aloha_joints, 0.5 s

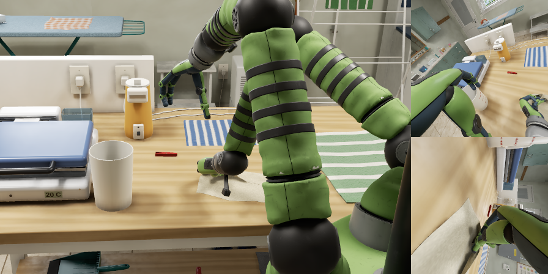R joints -7 57 -8 115 43 -62 -90, 654 -312 26, 21 -80 -57, 95 30 -8, 0, tips 16 34 146, 15 49 144, 6 35 71. L joints -52 41 -17 90 -43 40 65, 626 -115 315, 0 0 -100, -100 0 0, 118, tips 15 27 141, 23 -110 144, 6 -110 144. Torso joints 586. Camera -303 963 923, 56 -70 -44, -77 -64 3
[-0.905, 0.711, -0.300, 1.564, -0.746, 0.696, 1.127, 1.00, 0.015, 0.027, 0.141, 0.023, -0.110, 0.144, 0.006, -0.110, 0.144, -0.123, 0.991, -0.132, 2.011, 0.747, -1.074, -1.568, 0.00, 0.016, 0.034, 0.146, 0.015, 0.049, 0.144, 0.006, 0.035, 0.071, 0.586]

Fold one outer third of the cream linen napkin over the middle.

[-0.905, 0.712, -0.300, 1.564, -0.745, 0.696, 1.127, 1.00, 0.015, 0.027, 0.141, 0.023, -0.110, 0.144, 0.006, -0.110, 0.144, -0.122, 0.996, -0.135, 1.982, 0.752, -1.054, -1.583, 0.04, 0.015, 0.023, 0.146, 0.015, 0.058, 0.144, 0.007, 0.033, 0.076, 0.586]
